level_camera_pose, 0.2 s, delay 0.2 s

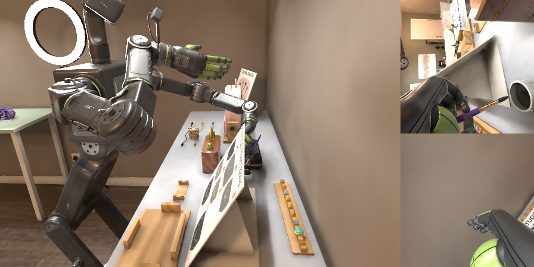R 33 68 854, 63 2 78, 71 38 -59, 96, tips 15 -12 123, 21 106 124, 4 106 125, -13 107 122, -28 104 102. L 175 461 952, 36 66 -66, 86 5 51, 0, tips 18 -35 107, 20 -54 108, 7 -45 63, -10 -43 56, -22 -42 51. Base. Camera 577, -2 35 94, 100 5 0
R508517464563502578571538441096t500500500i500500500m500500500r500500500l500500500 L544615488536566434586505551000t500500500i500500500m500500500r500500500l500500500 B500500500

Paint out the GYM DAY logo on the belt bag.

L544618488537564432586505551000t502494497i501508495r499500500
